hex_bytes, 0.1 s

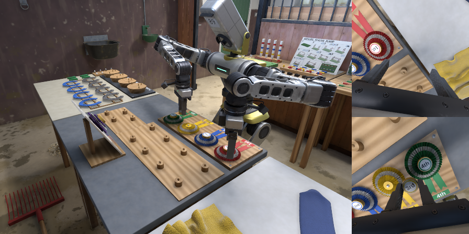R 32 453 958, 0 100 0, -30 0 95, 35. L 177 407 592, 0 100 -1, -21 -1 -98, 95. Base. Camera 537, 0 45 89, 100 0 0

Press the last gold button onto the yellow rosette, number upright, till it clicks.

7D5708815800800800C6280080080080080080022E800800800
